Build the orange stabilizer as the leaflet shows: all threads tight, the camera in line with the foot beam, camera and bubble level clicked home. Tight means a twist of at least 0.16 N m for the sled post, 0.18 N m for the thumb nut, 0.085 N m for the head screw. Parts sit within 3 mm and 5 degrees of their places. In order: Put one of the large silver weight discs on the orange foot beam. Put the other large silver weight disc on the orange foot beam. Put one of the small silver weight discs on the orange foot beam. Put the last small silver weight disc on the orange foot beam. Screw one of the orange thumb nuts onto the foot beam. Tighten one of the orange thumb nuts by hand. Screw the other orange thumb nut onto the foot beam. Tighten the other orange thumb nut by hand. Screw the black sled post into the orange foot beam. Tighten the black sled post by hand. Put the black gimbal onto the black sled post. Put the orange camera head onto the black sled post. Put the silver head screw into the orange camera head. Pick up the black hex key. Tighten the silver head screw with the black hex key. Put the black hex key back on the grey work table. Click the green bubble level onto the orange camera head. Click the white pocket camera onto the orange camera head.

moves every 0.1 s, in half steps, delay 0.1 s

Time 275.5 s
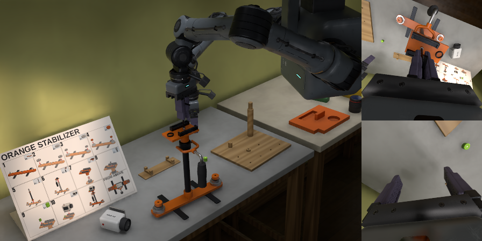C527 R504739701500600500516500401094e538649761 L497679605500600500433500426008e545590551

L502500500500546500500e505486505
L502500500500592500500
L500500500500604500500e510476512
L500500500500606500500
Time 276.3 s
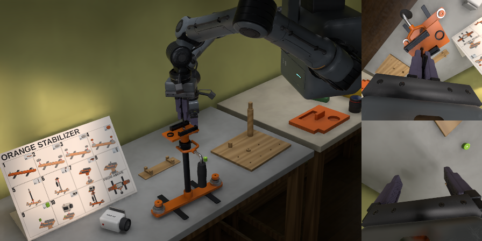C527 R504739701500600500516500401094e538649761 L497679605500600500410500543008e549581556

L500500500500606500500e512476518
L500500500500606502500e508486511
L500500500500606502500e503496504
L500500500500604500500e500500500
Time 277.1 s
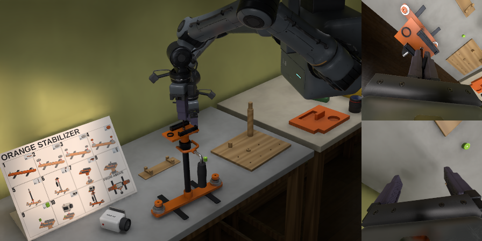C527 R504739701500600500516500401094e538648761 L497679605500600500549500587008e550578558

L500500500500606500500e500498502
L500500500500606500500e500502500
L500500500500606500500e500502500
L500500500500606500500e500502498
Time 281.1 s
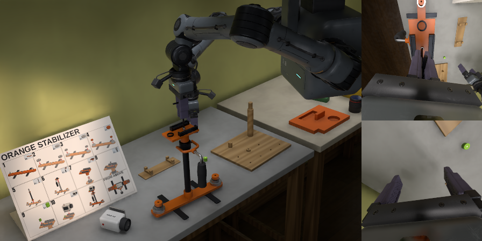C527 R504739701500600500516500401094e538649761 L497677605500600500443500582008e546589551

L500500500500396500500e500498500
L500500500500396500500e498502500
L500500502500396500500e500500502
L500500502500396500500
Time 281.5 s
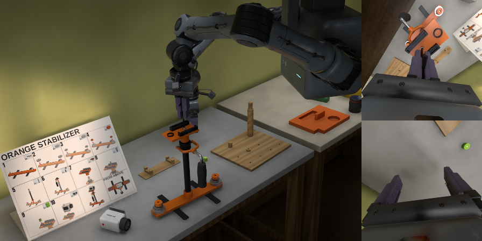C527 R504739701500600500516500401094e538649761 L498678605500600500401500516008e546589551

L500500500500396500500e500498502
L500500500500396498500e500496502
L500498500500404500500e503494504
L500500500500442500500
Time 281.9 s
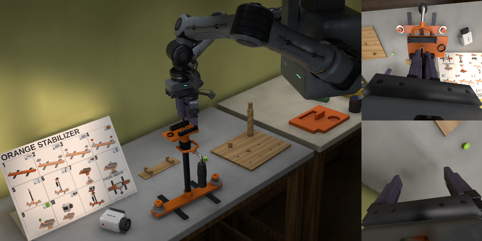C527 R504739701500600500516500401094e538649761 L498677605500600500425500434008e546588551

L500500500500482500500e502494502
hold
L500500500500500500500
hold
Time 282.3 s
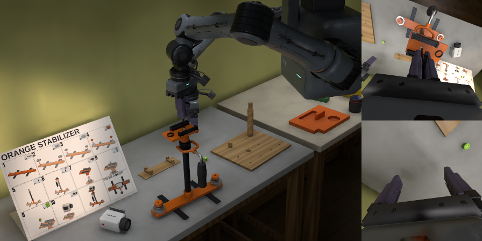C527 R504739701500600500516500401094e538648761 L497677605500600500431500428008e546588551

L500500502
hold
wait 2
L500502500
L500506500
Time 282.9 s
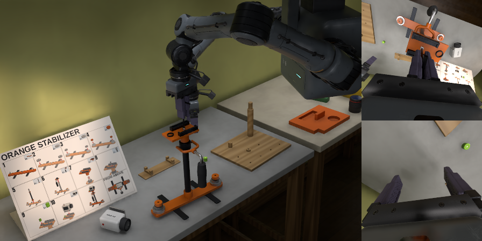C527 R504739701500600500516500401094e538648761 L498678605500600500431500428008e546588551

L500508500
L500508500
hold
hold
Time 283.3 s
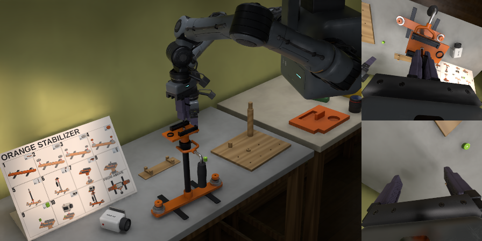C527 R504739701500600500516500401094e538648761 L498679605500600500431500428008e545589551

L500500500500544500500
L500500500500590500500e510480510
L500502500500602500500
L500500500500604500500e512476512
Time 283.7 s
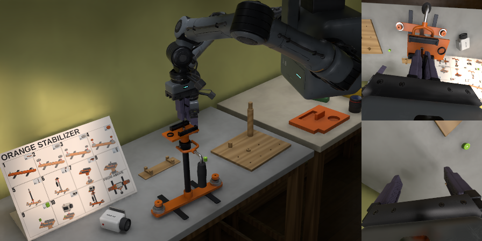C527 R504739701500600500516500401094e538649761 L498679605500600500407500464008e547586553

L500500500500606500500
L500502500500604500500e513476514
L500502500500604500500
L500502500500604500500
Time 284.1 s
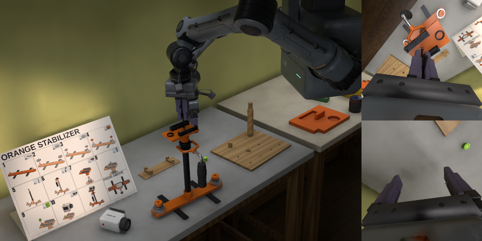C527 R504739701500600500516500401094e538648761 L497679605500600500410500543008e549580557

L500500498500604500500
L500500498500604500500e505490507
L500500500500606500500e500502498
L500500500500606500500
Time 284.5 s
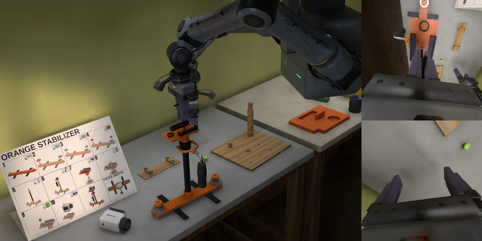C527 R504739701500600500516500401094e538648761 L497679605500600500480500598008e550578558

L500500500500604500500e500502498
L500502500500604500500e497506493
L500502500500604500500e498502500
L500500500500604500500e498502500
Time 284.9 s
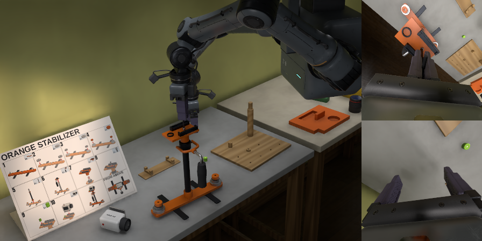C527 R504739701500600500516500401094e538648761 L497679605500600500548500588008e551578558

L500500500500604500500
L500502500500606500500e500500502
L500502502500606500500e498502500
L500500502500604498500e498502500
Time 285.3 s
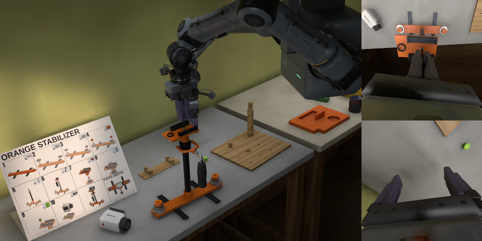C527 R504739701500600500516500401094e538649761 L497679605500600500597500525008e551578558

L500500500500604500500e498502500
L500500500500606500500e500498502
L500502500500606500500
L500502500500604500500
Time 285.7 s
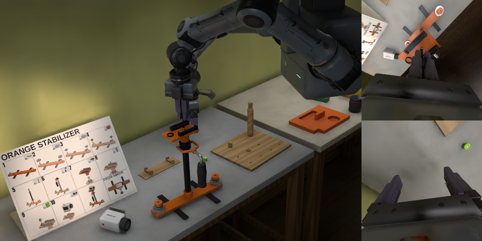C527 R504739701500600500516500401094e538648761 L497679605500600500585500447008e551577559

L502502500500604500500
L502500500500598500500e516476530
L500500500500560500500
hold
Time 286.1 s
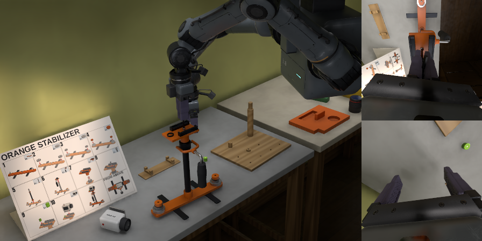C527 R504739701500600500516500401094e538648761 L497679605500600500527500404008e554573564

L500500500500502500500
hold
L500500500500498500500
L500500500500490500500
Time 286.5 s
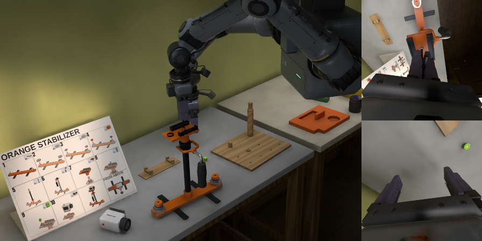C527 R504739701500600500516500401094e538648761 L497679605500600500525500403008e554573564

L500500500500484500500
L500498500500488500500
L500494500
L500492500
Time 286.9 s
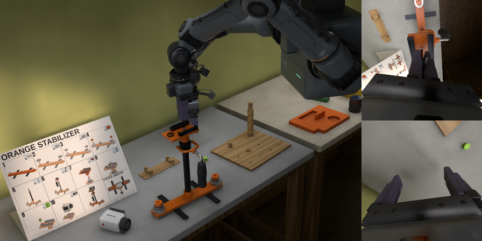C527 R504739701500600500516500401094e538648761 L497679605500600500532500405008e554573564

L498492500500492500500
L498496500500456500500
L500500502500416500500
L500500500500400500500
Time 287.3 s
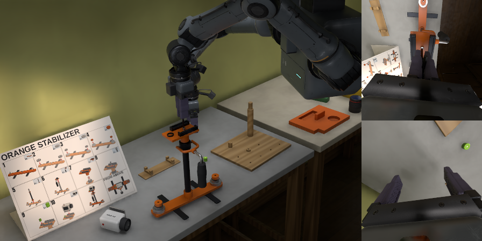C527 R504739701500600500516500401094e538648761 L497678605500600500562500421008e553575561

L500500500500398500500
L500500500500396500500
L498500500500396500500e489518486
L500500498500398500500
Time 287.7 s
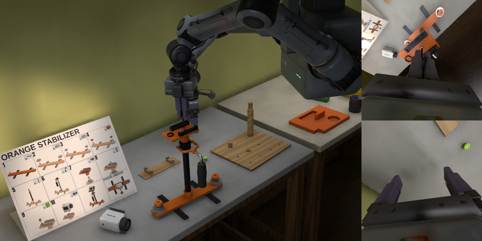C527 R504739701500600500516500401094e538648761 L497678605500600500599500490008e550579557

L500500500500398500500
L500500500500396500500
L500500500500396500500
L500500498500396500500
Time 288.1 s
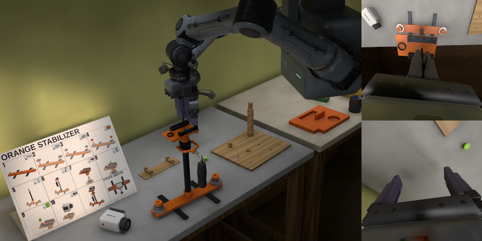C527 R504739701500600500516500401094e538648761 L497678605500600500570500572008e547585553

L500500498500396500500e490518492
L500502500500396500500
L500500500500396500500
L502500500500396498500e498504498
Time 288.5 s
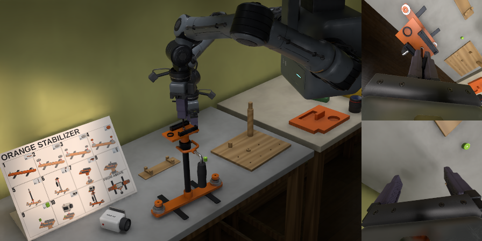C527 R504739701500600500516500401094e538648761 L497678605500600500506500600008e545590550

L502500500500398498500e501496504
L502500500500398500500e503494504
L500500500500396500500
L500500500500396500500e500500500
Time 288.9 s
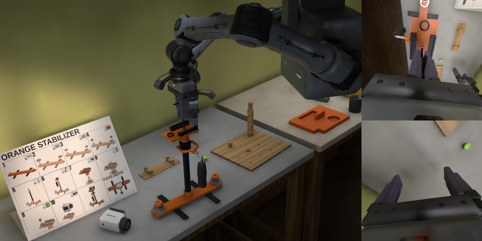C527 R504739701500600500516500401094e538648761 L497678605500600500433500574008e545589550

L500500500500396500500e502496502
L500500500500396500500e500502500
L500500500500396500500e500500502
L500500500500396500500e500498502
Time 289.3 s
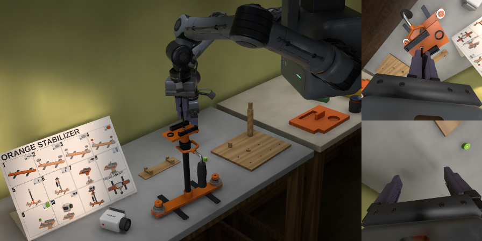C527 R504739701500600500516500401094e538649761 L497678605500600500400500503008e545589551

L500500502500396500500e500496502
L500500502500396500500
L500500500500404500500e500498502
L500500500500442498500
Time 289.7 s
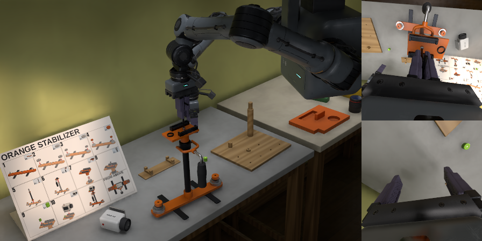C527 R504739701500600500516500401094e538648761 L497678605500600500427500431008e545589551

L500498500500480500500
L500500500
hold
hold
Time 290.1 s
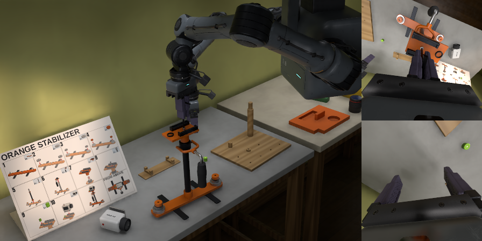C527 R504739701500600500516500401094e538648761 L497678605500600500434500425008e545589551

hold
L502500498
hold
hold
hold
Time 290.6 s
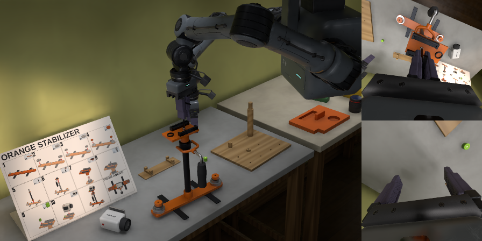C527 R504739701500600500516500401094e538648761 L498678605500600500434500425008e546589551

hold
L498500502
hold
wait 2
L502500498
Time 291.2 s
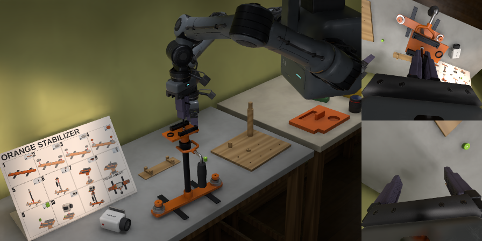C527 R504739701500600500516500401094e538648761 L498678605500600500434500425008e545589551

Le504494501
hold
hold
hold
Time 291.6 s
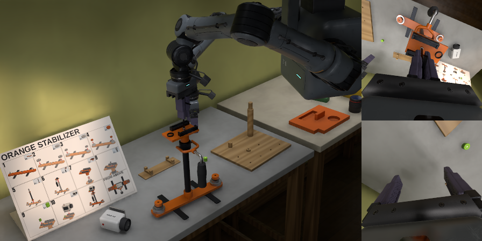C527 R504739701500600500516500401094e538649761 L498678605500600500434500425008e546588551

L500502500
L500506500
L500508500
L500506500
L500504500
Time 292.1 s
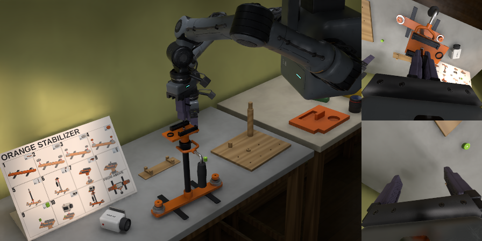C527 R504739701500600500516500401094e538649761 L498679605500600500434500425008e545589551

hold
hold
L502502500500546500500
L502502500500592500500e508480509
L500502498500604500500
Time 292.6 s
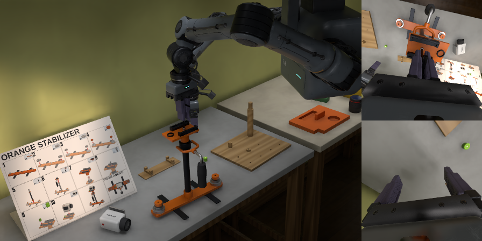C527 R504739701500600500516500401094e538648761 L498679605500600500412500453008e546587552

L500502500500604500500
L500502500500606500500e512476518
L500502500500606500500
L500502500500606500500
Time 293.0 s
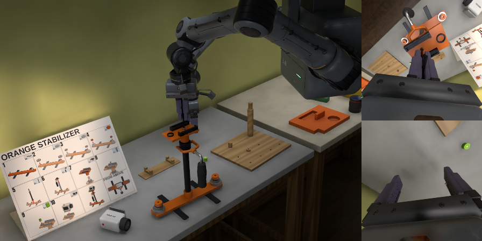C527 R504739701500600500516500401094e538648761 L497679605500600500405500532008e549582555

L502502500500606500500e512478520
L502502500500606500500e509484515
L500502500500606500500e503494506
L500502500500606500500e498502500
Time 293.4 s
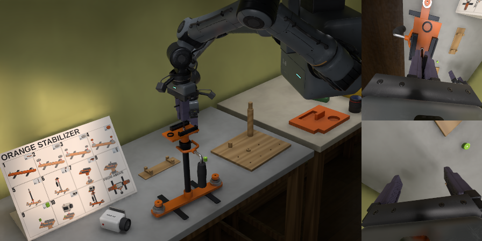C527 R504739701500600500516500401094e538648761 L497679605500600500459500591008e551578558

L500502500500606500500e498502500
L500502500500606500500e498502500
L502502500500606500500e498504498
L502502500500604500500e500500500
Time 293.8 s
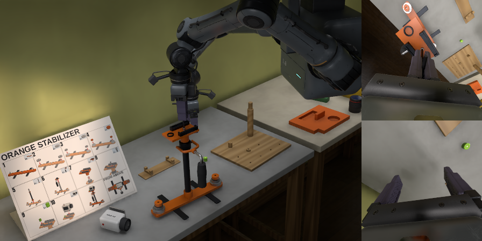C527 R504739701500600500516500401094e538648761 L497679605500600500539500592008e550579558

L502502502500606500500e498500502
L500502502500606500500e499500504
L500502500500606500500e498502500
L500502500500606500500e498502502
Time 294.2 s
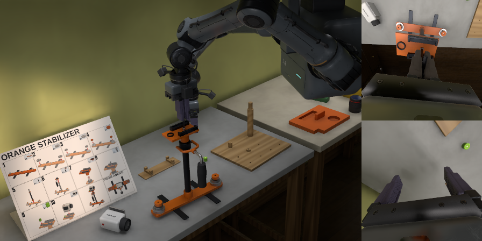C527 R504739701500600500516500401094e538648761 L497679605500600500594500534008e551578558

L502502500500606500500e498502500
L502502500500606500500e498504498
L500502500500606500500e500500502
L500502500500606500500
